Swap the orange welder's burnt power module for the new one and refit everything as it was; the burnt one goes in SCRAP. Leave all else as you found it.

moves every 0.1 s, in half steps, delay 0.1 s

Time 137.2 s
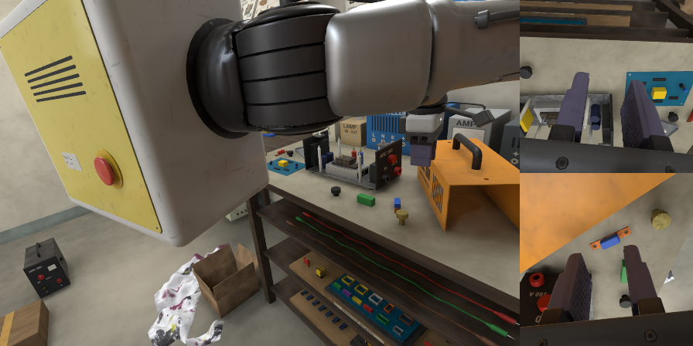C522 R582564392500600500434500425032e601504314 L491543449500600500458500591032e418512482

R484494542500504500500
R472488573500506500500
R465484595500508500500
R461484608500510500500
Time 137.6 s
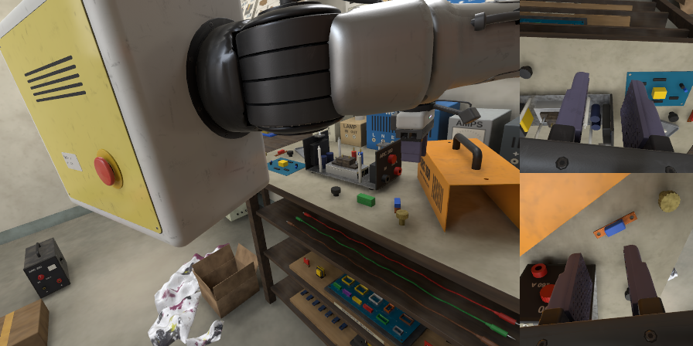C522 R578562403500600500431500427038e600504329 L491543449500600500458500591032e418512482

R459484610500512500500e478492618
R456486612500510500500e471490616
R458490612502510499500
R459508610502510499500
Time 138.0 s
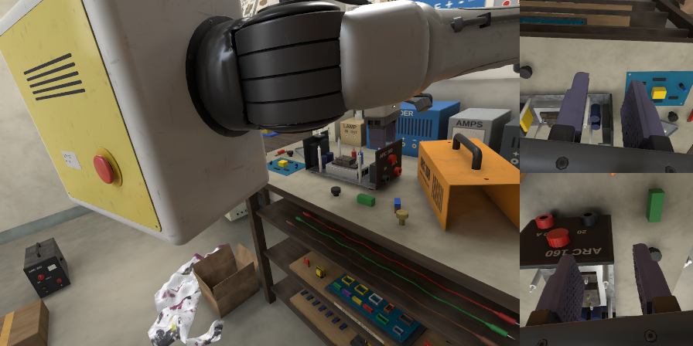C522 R569559427500600499426499433046e594503353 L491543449500600500458500591032e418513482

R461526606502510499500
R463546599500510500500
R465552590500508500500
R473542572502506499500
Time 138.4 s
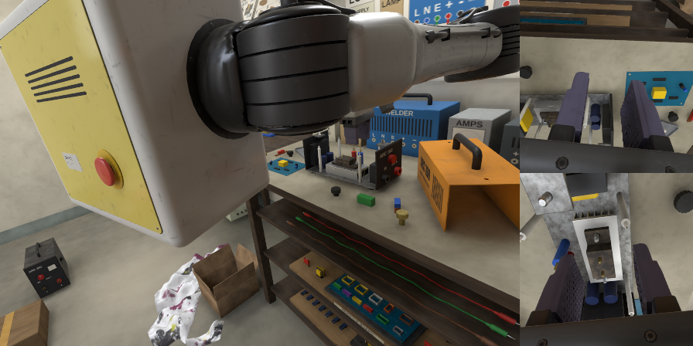C522 R561565449500600499421499439046e583509374 L491543449500600500458500591032e418512482

R482530550502504499500e463510544
R495516524e481504524
R500506507
hold
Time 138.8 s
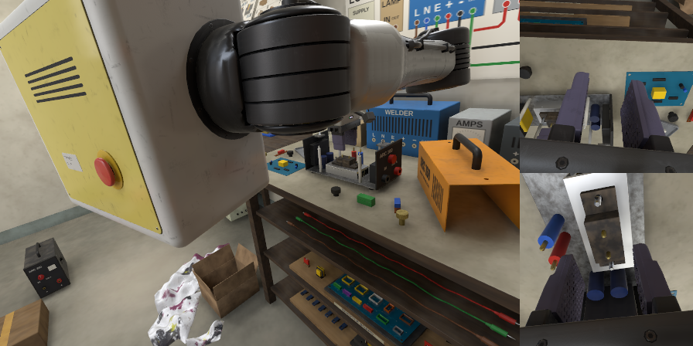C522 R557571458500600500420500441046e577511380 L491543450500600500458500591032e418512482

hold
R502516499
R502534499500502500500
R500540500
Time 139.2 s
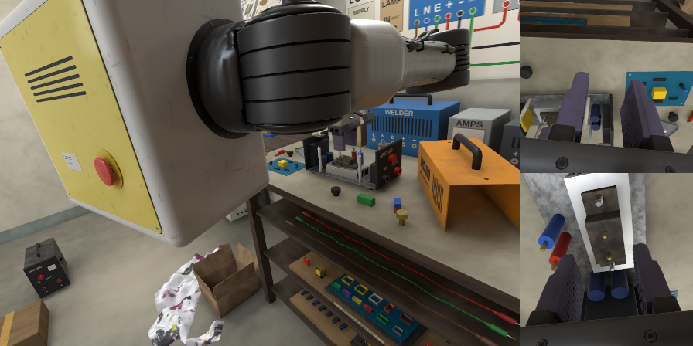C522 R558573458500600500420500441046e577513380 L491543450500600500458500591032e418512482

R498536501 L500500500
R500532500
R500528500500500500460
R500518500500500500460
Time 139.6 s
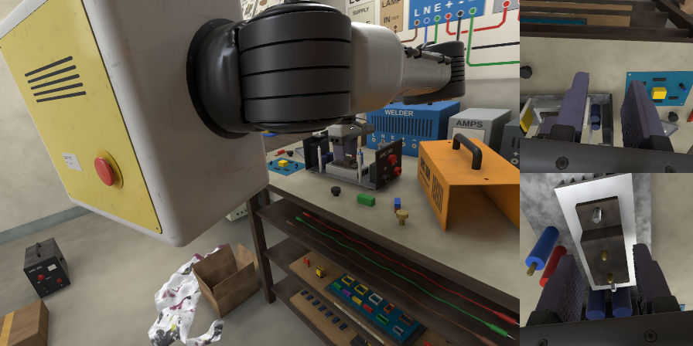C522 R558580458500600500419500441046e576517380 L491543450500600500458500591032e418512482

R500506500500500500460
R500500500502500499460
R500498500502500499466
hold
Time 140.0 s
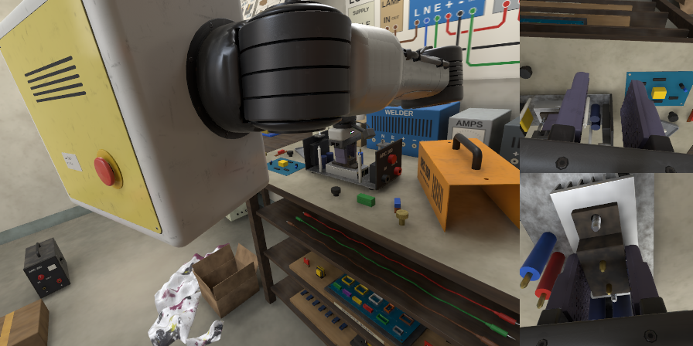C522 R557582458500600500419500441033e576517380 L491543450500600500458500591032e418512482

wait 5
R500498500
hold
hold
R500484500
R500470500
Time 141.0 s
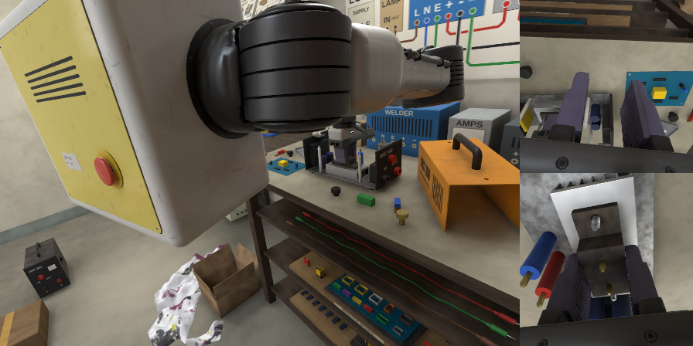C522 R557582458500600500419501441033e576517380 L491543449500600500458500591032e418512482

R501460502
R503454498e507470500
R512434489498498501500e518456484
R525418474500496500500
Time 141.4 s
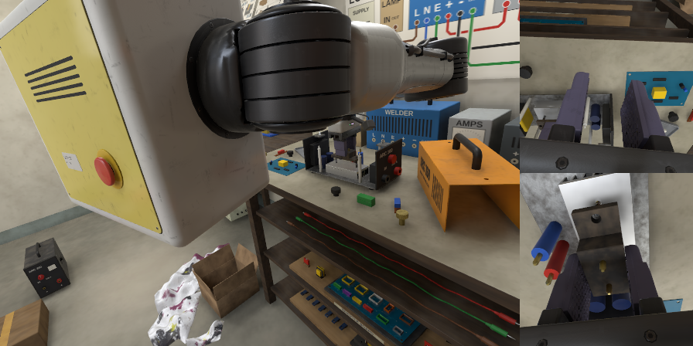C522 R557574458501600500419501441033e577513380 L491543449500600500458500591032e418512482

R547412453500494500500
R563418434500492500500
R577438419498490501500
R584460411498488501500e553476404
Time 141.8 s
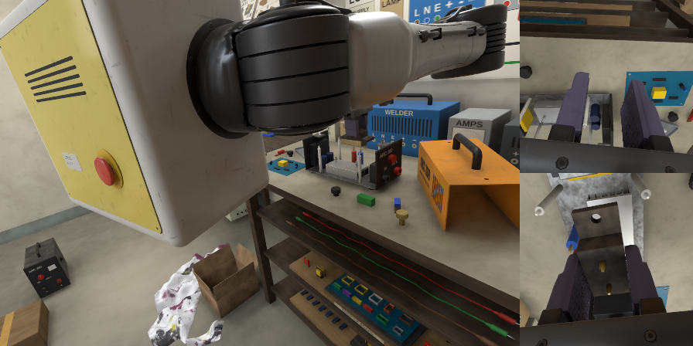C522 R568555446501600501422501437033e589502364 L491543450500600500458500591032e418512482

R587476406498488501500e547482398 Le500498500
R591484404500488500500e540486396
R591488404500488500500
R589486405500488500500
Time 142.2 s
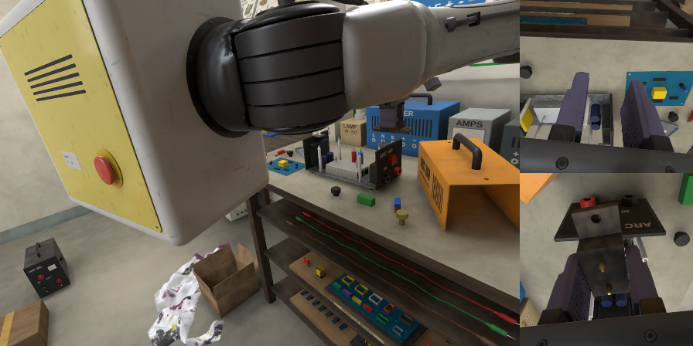C522 R587550426500600501428500430033e598499342 L491543449500600500458500591032e418513482

R590490406500488500500
R590494406500488500500e513496409
R591498404499488498500e508496412
R591500404499488498500e503500416
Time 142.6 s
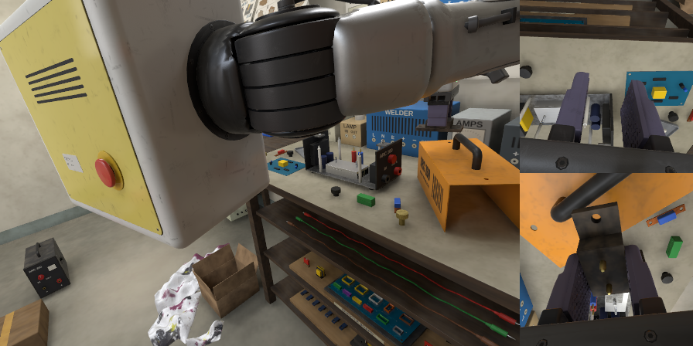C522 R606548406500600501435500424033e601499322 L491543450500600500458500591032e418512482

R590508406500488500500e499506421
R589518408500488500500e496508431
R584534411500490500500e495512439
R582550412499490498500e494516452
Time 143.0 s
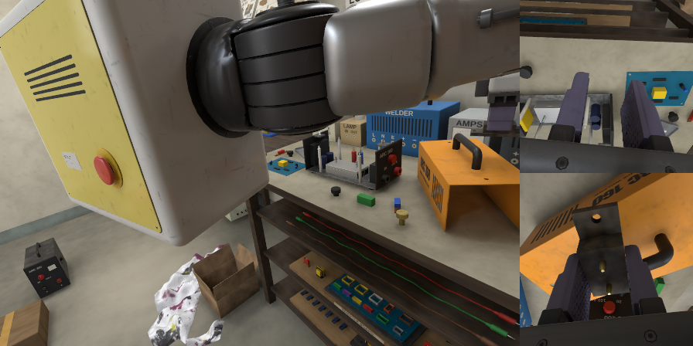C522 R625551386500600501442500419033e600501307 L491543449500600500458500591032e418512482

R580560414499490498500
R580560416500488500500
R580560416500488500500
R578560418499490498500
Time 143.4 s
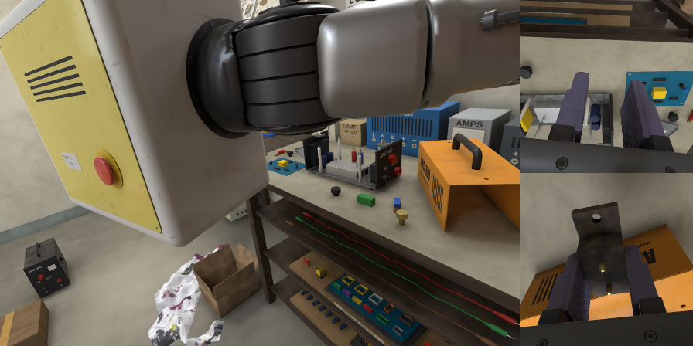C522 R642564368499600500449500414033e599505300 L491543449500600500458500591032e418512482

R578560418499490498500
R575558423500490500500
R561546438502492499500e503514510
R542532456500494497500
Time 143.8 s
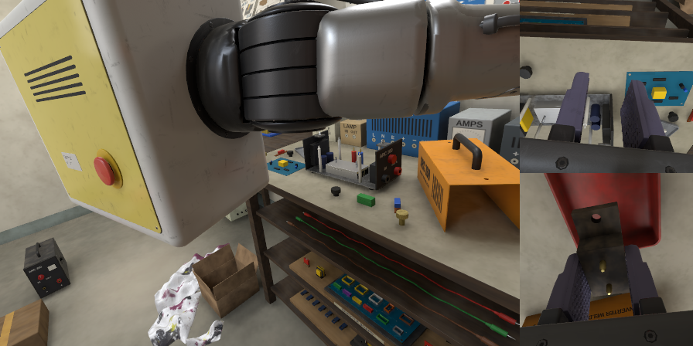C522 R658576351499600500455500411033e599509300 L491543449500600500458500591032e418512482

R523514478
hold
hold
hold
